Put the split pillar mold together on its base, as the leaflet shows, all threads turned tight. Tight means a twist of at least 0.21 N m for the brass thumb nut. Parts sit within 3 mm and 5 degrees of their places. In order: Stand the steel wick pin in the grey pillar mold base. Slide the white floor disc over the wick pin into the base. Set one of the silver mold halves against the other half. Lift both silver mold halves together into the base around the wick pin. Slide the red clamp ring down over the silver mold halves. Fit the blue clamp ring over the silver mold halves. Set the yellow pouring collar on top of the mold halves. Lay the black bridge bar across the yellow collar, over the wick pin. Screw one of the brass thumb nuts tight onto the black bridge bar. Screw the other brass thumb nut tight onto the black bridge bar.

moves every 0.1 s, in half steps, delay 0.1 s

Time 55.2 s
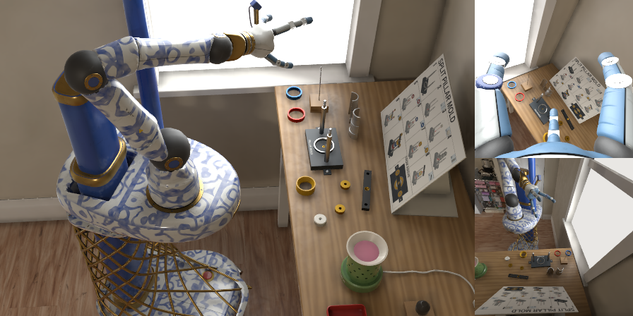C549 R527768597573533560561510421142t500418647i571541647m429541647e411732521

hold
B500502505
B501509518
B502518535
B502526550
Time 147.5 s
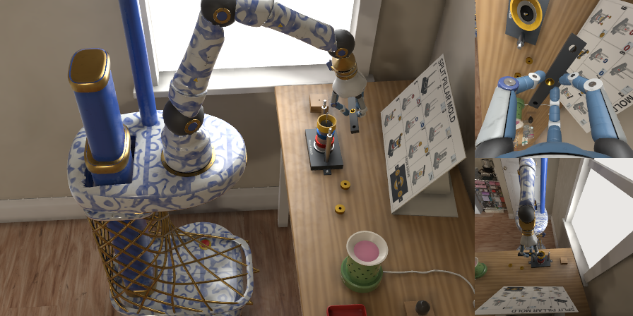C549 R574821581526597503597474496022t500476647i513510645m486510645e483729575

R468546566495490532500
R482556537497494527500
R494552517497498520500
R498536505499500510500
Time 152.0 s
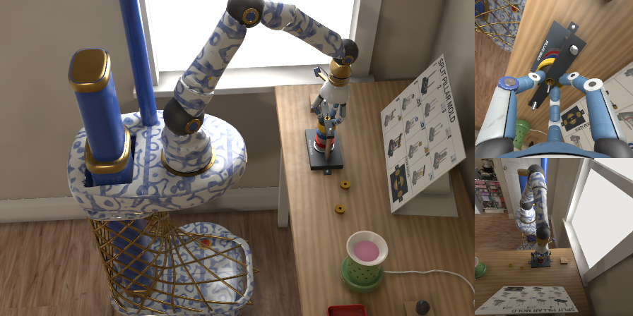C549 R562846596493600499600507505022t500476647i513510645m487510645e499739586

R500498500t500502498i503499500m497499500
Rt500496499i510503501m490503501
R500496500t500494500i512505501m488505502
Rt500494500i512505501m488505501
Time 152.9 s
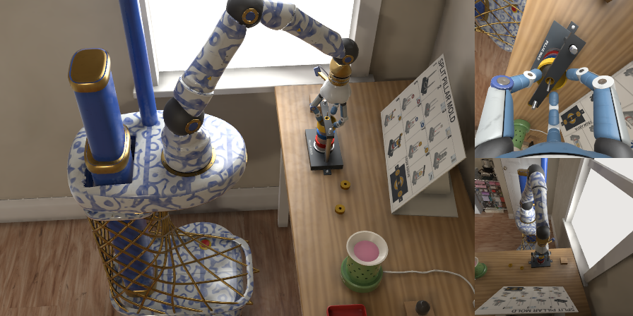C549 R562846596493600499600507505045t500470646i527515646m474515646e499739586

R499456498502500492500
R499430498502500487500
R500412496503496485500
R502406483502478478500
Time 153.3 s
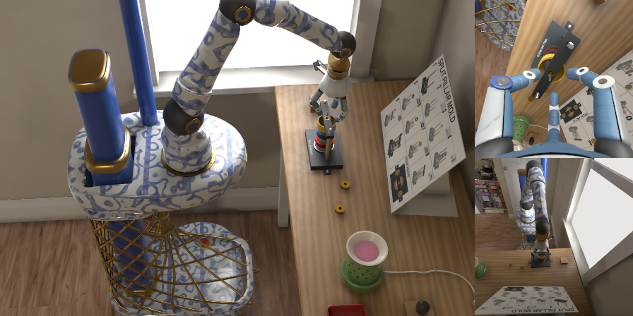C549 R562835596500600501600500505047t500469646i528516646m473516646e490733582

R507412467500458475500
R511446453496444477500
R512480448492436482500
R514502447489432483500
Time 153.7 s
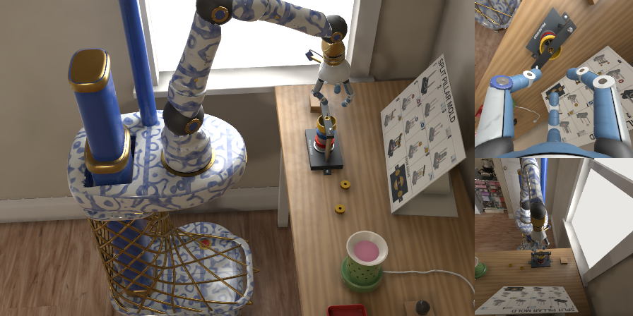C549 R563821590515599503594485531047t500469646i528516646m473516646e480728575

R514508447487432484500
R515512444484432488500
R515518444482432492500
R517524445481430495500
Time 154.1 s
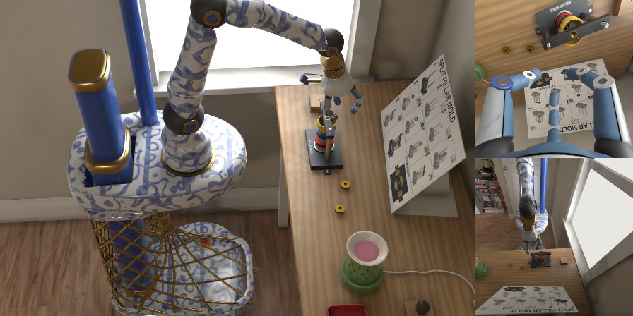C549 R567822578524597503566481573047t500469646i528516646m473516646e478727570

R516530446479430495500
R516538446478432498500
R516550446478434501500e540514498
R515578453480442502500
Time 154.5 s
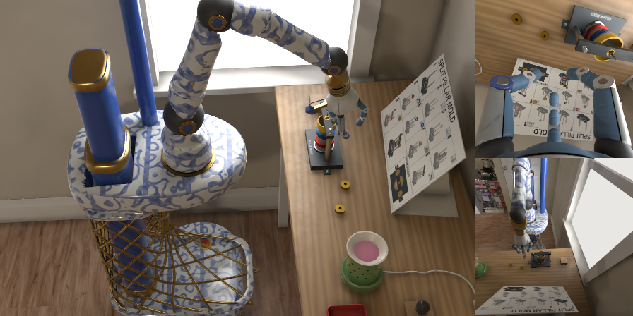C549 R570828567526597502521493597047t500469646i528516646m473516646e483728568

R510602465487456501500
R505606479491472500500
R500592491
R499570498
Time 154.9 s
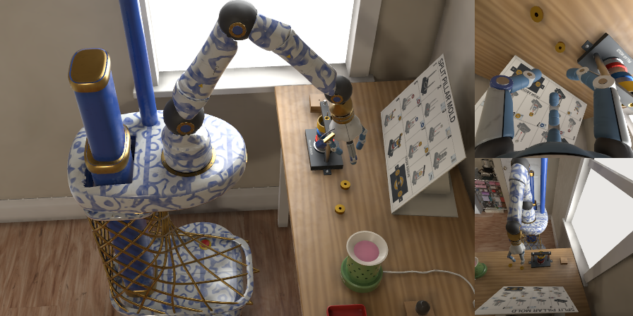C549 R573847559524597500488503599047t500469646i528516646m473516647e496734567

R500548500500500500500
R500524500
R500508500
hold
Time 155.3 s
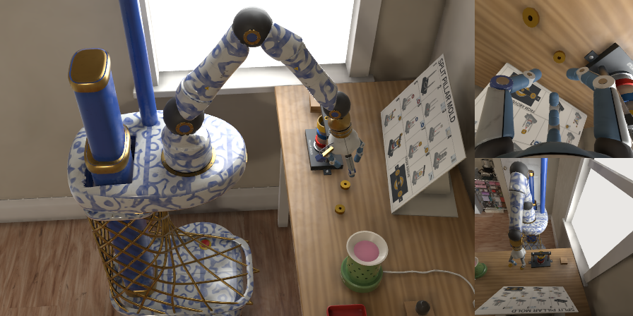C549 R573858558524597499487504599047t500469646i528516646m473516647e503738566

hold
R501514502501500511500
R503530501501500522500
R504550500500500530500
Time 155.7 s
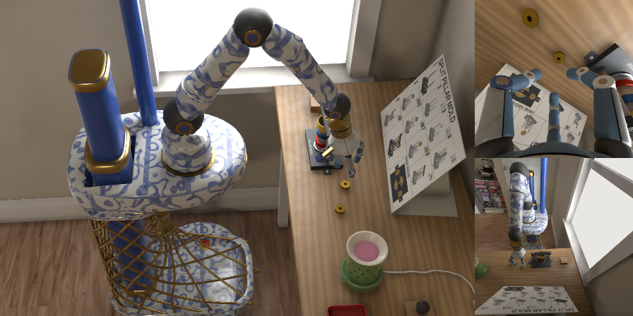C549 R573860559521598500487503599047t500469646i528516646m473516647e504739566

R504564500501500531500
R503568501501500522500e559556508
R501562502t500502500i498499500m502499500
R498546501499500503500t500504500i496498500m504497500
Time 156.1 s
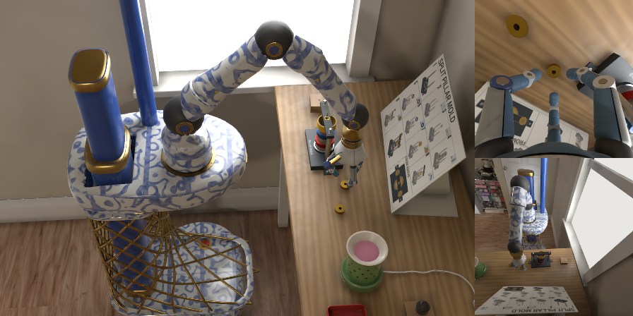C549 R573872559501600500486500599047t500469646i528516646m473516647e517750567

R499532498
R500516500t500504500i496498500m504498500
Rt500505498i493496497m507496497
Rt500501500i499500500m501499500
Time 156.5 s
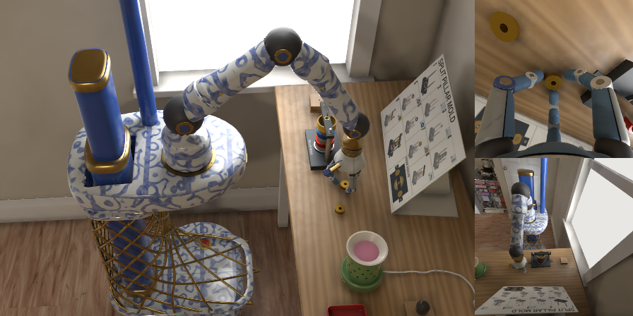C549 R573880559500600500486500599039t500473646i524514646m476513646e521755568

Rt500504499i495497498m505497498
Rt500499502i501501502m499501502
Rt500503501i498499501m502499501
Rt500503501i498499501m502499501
Rt500505500i496498500m504498500
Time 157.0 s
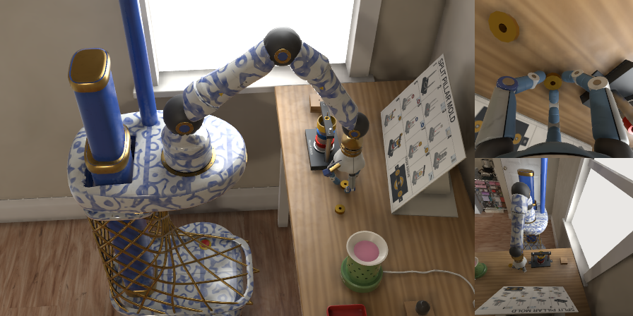C549 R573880559500600500486500599030t500477647i520512646m480511646e521754568

Rt500505500i496498500m504498500
Rt500501500i500500501m501500500
Rt500505497i494496497m506496497
Rt500510495i488493493m512492493
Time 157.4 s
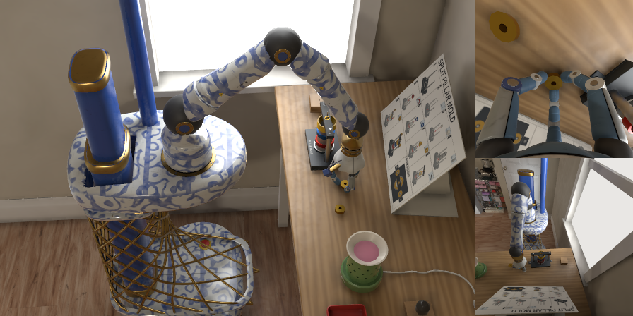C549 R573879559500600500486500599026t500479647i518511647m482511647e521754568

Rt500514494i484490491m516490491
Ri485491492
Rt500513494
hold
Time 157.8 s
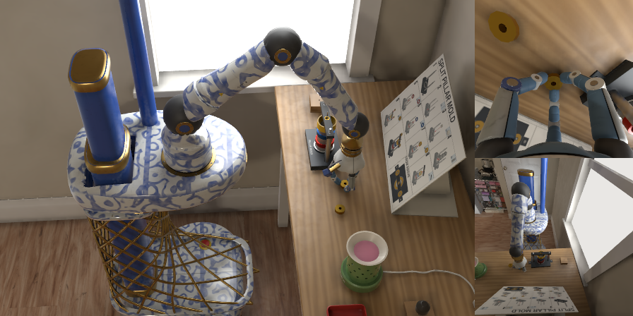C549 R573880559500600500486500599023t500480646i517510646m484510646e521754568

hold
R502480499
R502458499501500497500
R500434500
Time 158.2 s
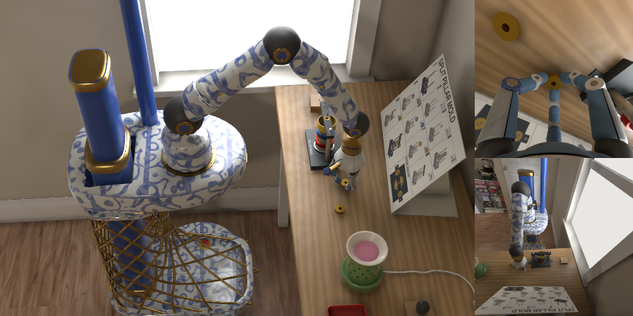C549 R573877559500600500486500599023t500481646i517510646m484510646e520754568

R498416501501500497500
R500398500501500497500
R500384500500498496500
R497378504500494496500
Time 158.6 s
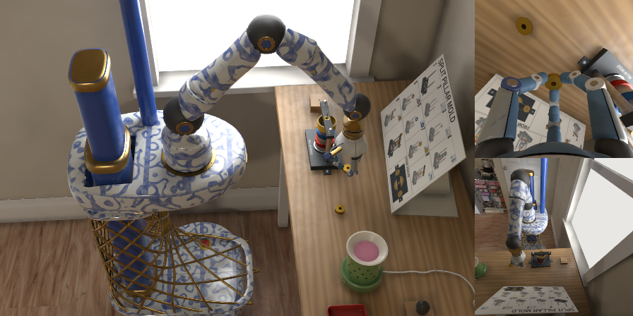C549 R573858559503600500486500599023t500481646i517510646m484510646e511744567

R495378507500486496500e432456505
R491388516498470492500e431460504
R486402528497452490500
R480432534495442491500m514489492
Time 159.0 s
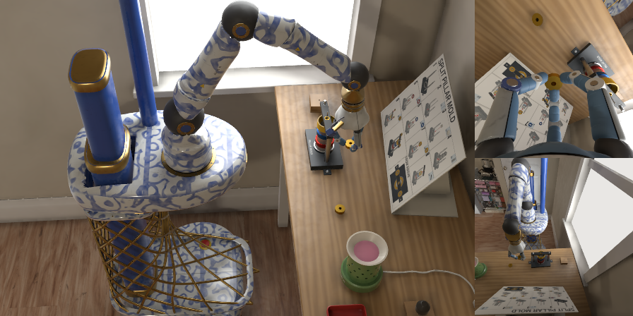C549 R571834561509600500471502596023t500481646i517510646m484510646e496734567

R479460537493436492500
R480480538493434495500
R480486538494434497500
R481494536494436501500
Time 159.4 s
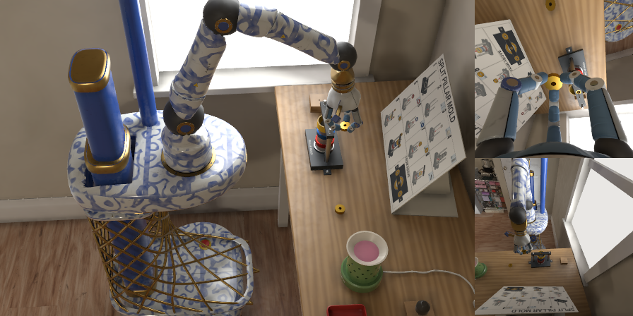C549 R567826569514599501431509572023t500480646i516510646m483510646e485729566

R481498536494434506500
R481504536493436508500
R483510535494440510500
R486526528496450514500i487490492m514490492
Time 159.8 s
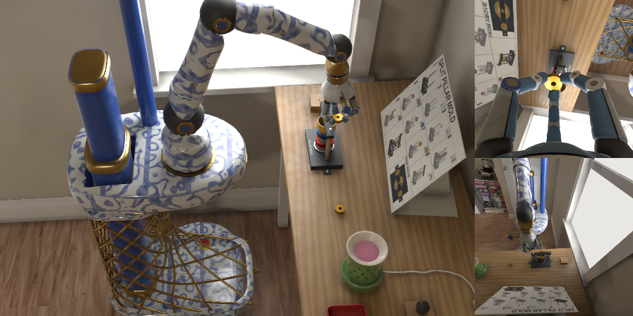C549 R563826577510600501406509532023t500480646i516510646m483510646e484728567

R489542522499460514500
R496546514499478510500
R498538505499490507500
R499522503
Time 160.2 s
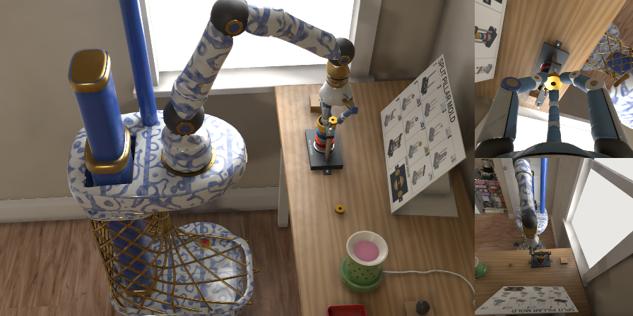C549 R561834581501600501400501508023t500480646i517510645m483510646e490731568

hold
hold
hold
hold
R497504499
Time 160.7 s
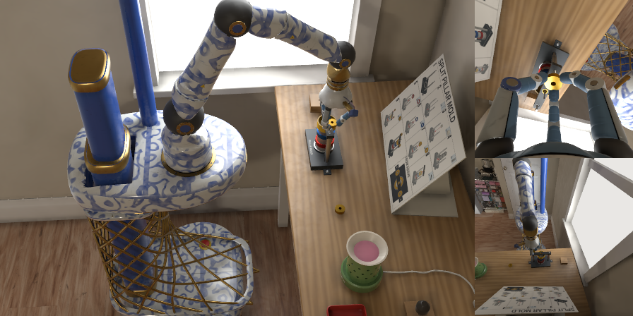C549 R561836581500600501400500507023t500480646i517510645m483510646e492732568

R495510498499500498500
hold
hold
hold
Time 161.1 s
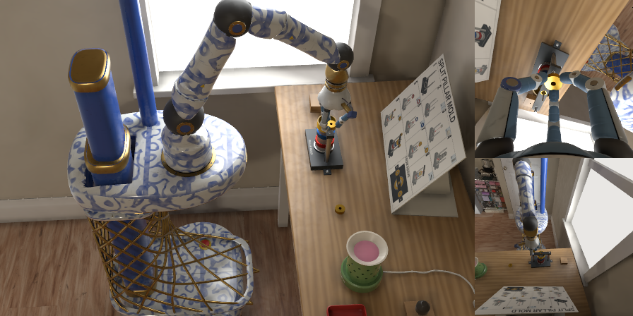C549 R560837581500600500400500507023t500480646i517510645m483510646e492732568

R500500500
R500504500498500501500
R500506500
R500504500
R498504501
R498504501
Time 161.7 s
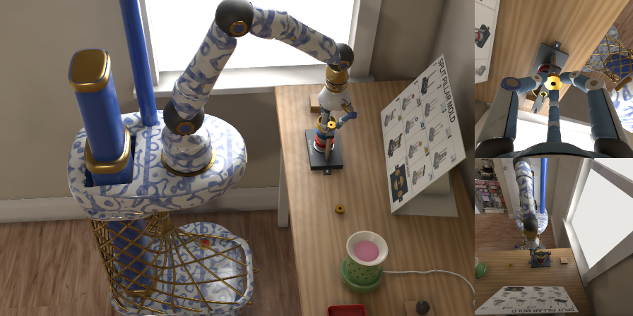C549 R560838581500600500400500507023t500480646i517510645m483510646e492732568

R500504500
R500504500
R500504500
R500504500i488490493m514489492
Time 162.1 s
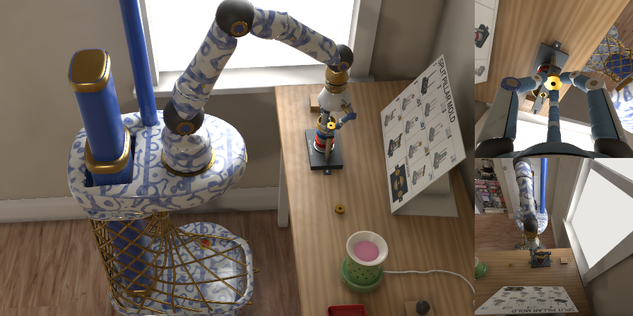C549 R560839581500600500400500507023t500480646i517510645m483510646e493732568

R500506500
R500508500
R500510500
R500510500
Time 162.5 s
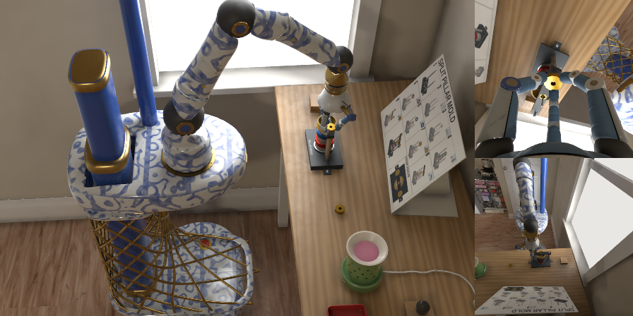C549 R560841581500600500400500507023t500480646i517509645m484509646e493733569

R500506500
R500498500
hold
hold
hold
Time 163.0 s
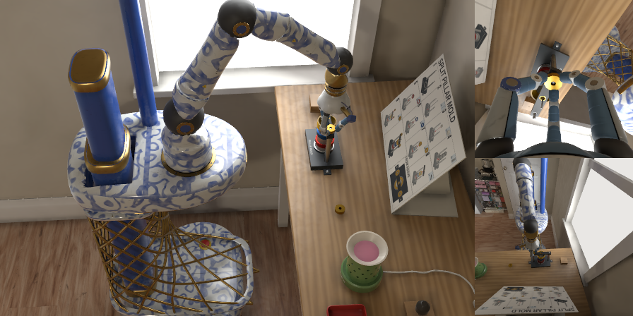C549 R560841581500600500400500507023t500480646i517509646m484509646e494733569

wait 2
R500500500500550500500
R501500502500600500500
R501500502500620500500i487492493m512489493
R500500500498620501500
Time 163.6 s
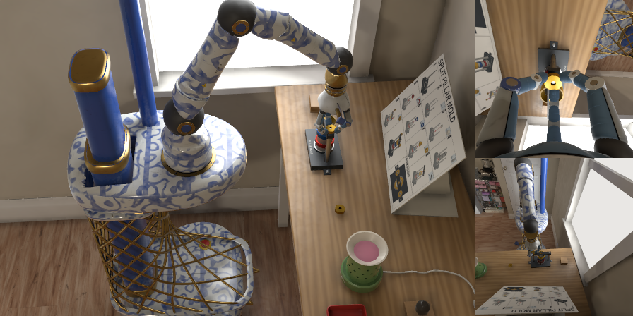C549 R560842581500600500414500551023t500480646i517509646m484510646e494733570

R500500500498622501500
R500500500500622500500
R500500500500620500500
R500500500498622501500e498504526
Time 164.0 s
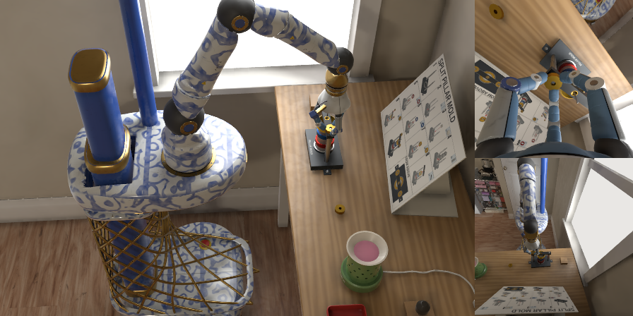C549 R560842581500600500484500599023t500480646i517509646m484509646e493733574

R500500500498624501500
R499500498500622500500
R499500498500622500500
R499500498500622500500
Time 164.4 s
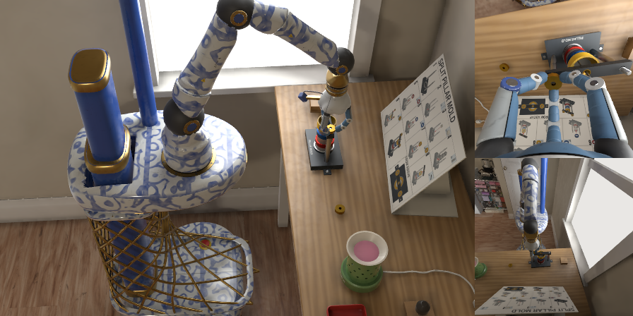C549 R561842581499600500575500566023t500480646i517509645m483510646e493734579

R499500498498622501500e496504530
R499500498498622501500
R497500499499622498500
R497500499499622498500
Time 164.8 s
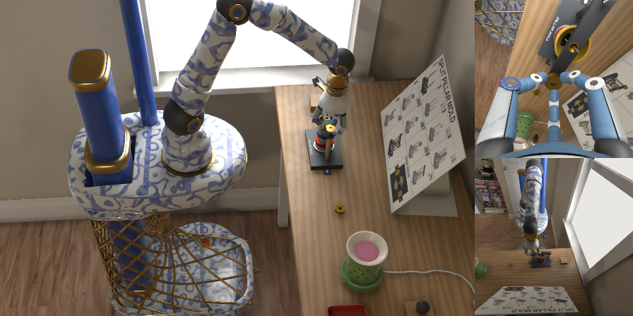C549 R561842581500600500599500483023t500480646i517509646m484510646e492735585

R497500499500624500500
R497500499500620500500i487491493m512488492
R497500499498622501500e496512539
R498500501498622501500
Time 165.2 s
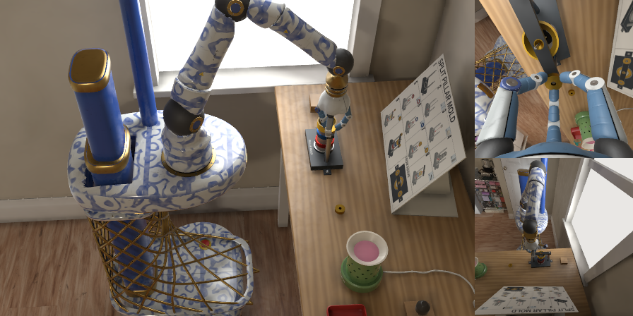C549 R560842581500600501558500418023t500480646i517509646m484510646e492736589

R498500501498622501500
R498500501499622498500
R496500502499622498500e496520546
R498500501500622500500
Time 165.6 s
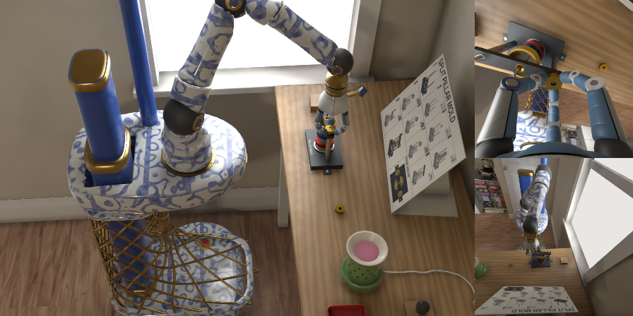C549 R560842581501600500473500404023t500480646i517509646m484510646e491739597

R498500501498622501500
R498500501498616501500t500510496i489494495m509491495
R498500501498576501500t500504499i496498499m503497499
R498500501500524500500t500499500i501500500m499500500
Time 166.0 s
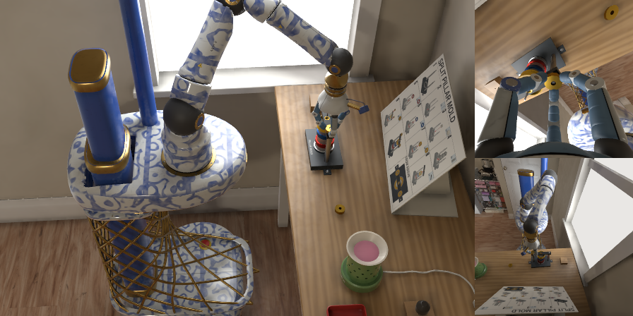C549 R560842581500600500411500455023t500480646i518509646m484510646e491744606

R500500500500458500500i501501500m499501500
R500502500500406500500t500498499i501501499m498501499
R502500499500382500500i502501500m498501500
R500500500500376500500t500495500i505502500m495503500
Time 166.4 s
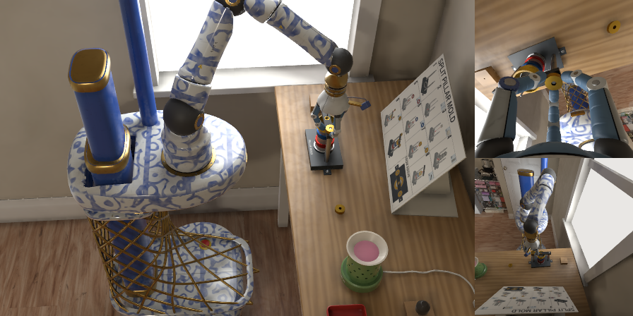C549 R560842581500600500434500424028t500477646i520511646m482511646e491743604

R500498500500378500500t500494500i506503500m493504500e501482461
R502498499503378501500i504503500m494503500
R502500499503376501500
R501500497500378500500m498501501
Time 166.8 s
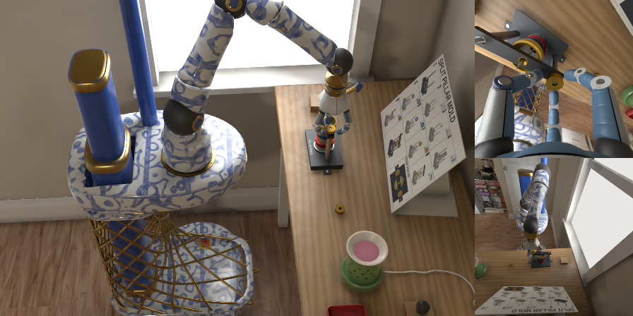C549 R560842581500600500518500402041t500471646i525514646m476514646e491739595

R498498501500378500500
R498498501500378500500
R500500500503378501500e504492475
R500500500501378502500
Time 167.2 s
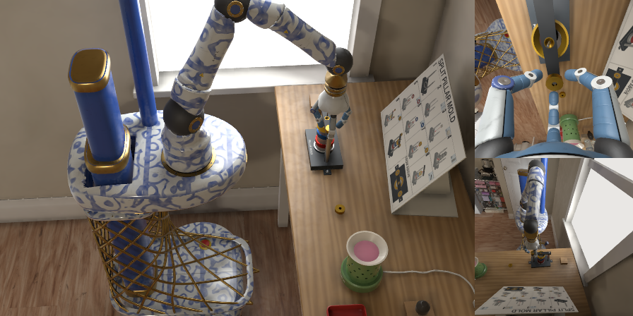C549 R560842581500600500592500462042t500471646i525514646m474515647e492735586

R500500500500376500500i501500501
R502498499500376500500
R502500499501380502500
R500500500501380502500
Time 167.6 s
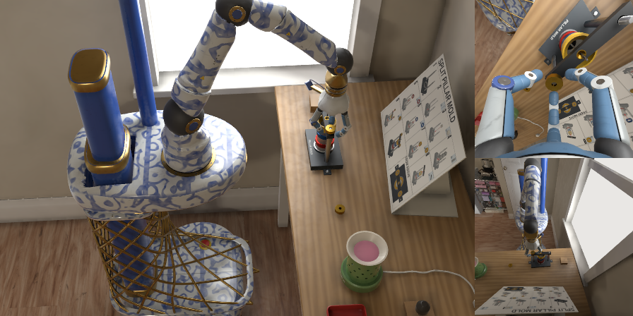C549 R560842581500600500592500539043t500471646i526514647m474515647e492734582

R500498500503378501500
R500498500502378499500
R500500500500376500500e501498486
R500500500500378500500
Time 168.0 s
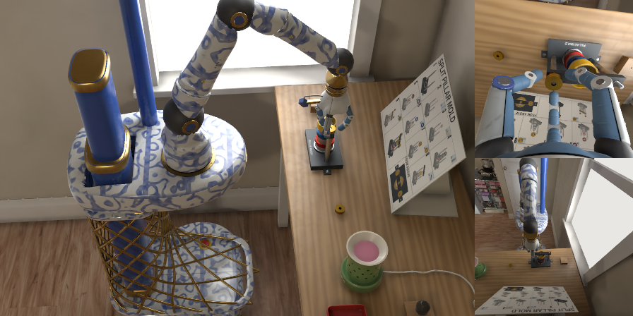C549 R560842581500600500516500599043t500471646i526514647m474515647e493733576

R500500500500380500500
R499500498500378500500
R500500500500376500500
R500498500501378502500t500502501i496499500m503499500
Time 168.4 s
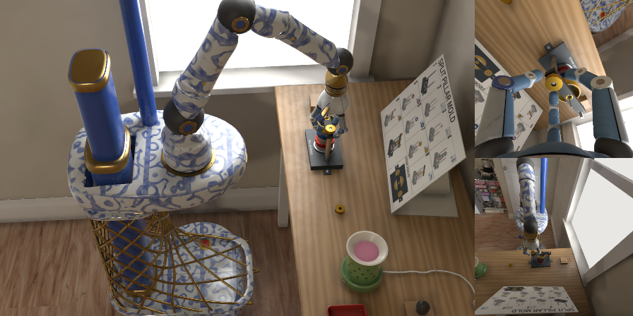C549 R560842581500600499433501575043t500471646i526514647m474515647e494733572

R500498500501378502500t500504501i495497500m505497500
R500500500500386500500t500504500i495497500
R500500500502426499500t500506500i495497500m505497500
Rt500506500i495497500m505497500
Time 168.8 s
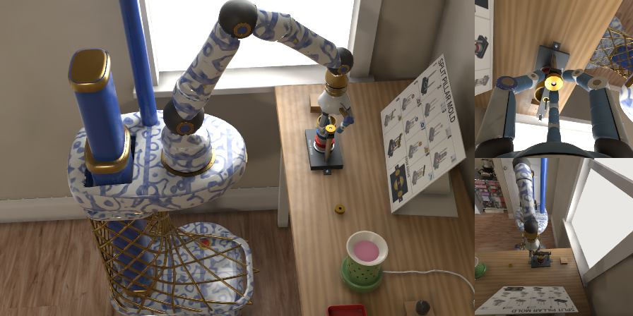C549 R560842581500600500400500509032t500476647i521512647m479512647e494733568

R499500498500496500500t500505500i495497500m505497500
Rt500506500i494497500m505497500
Rt500502499i497499499m502499499
R500500500500510500500t500507497i491495495m508496496
